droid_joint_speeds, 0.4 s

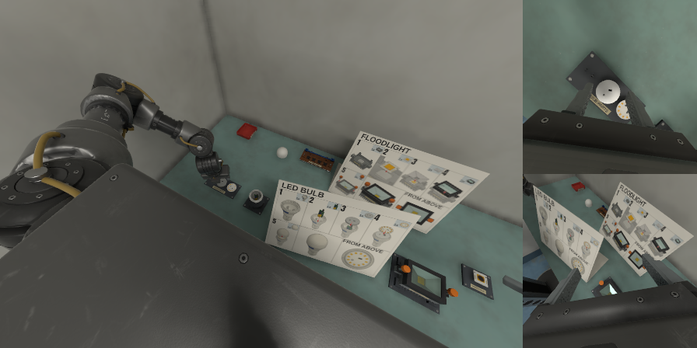R joints -26 71 50 129 -71 16 -123, 395 -418 372, 50 57 -65, 85 -48 23, 110. L joints 73 56 -122 115 -47 -42 -8, 392 404 54, 24 15 -96, 53 -85 0, 60. Torso joints 870. Base. Head 29 57. Camera 111 33 752, 47 26 -84, 48 -88 0

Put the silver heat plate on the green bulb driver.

[0.00, 0.00, 0.00, 0.00, 0.00, 0.00, 0.00, 0.00, -0.03, 0.00, 0.00, -0.03, 0.04, 0.00, -0.04, 0.48, 0.000, 0.000, 0.000, 0.000, 0.00, 0.00]
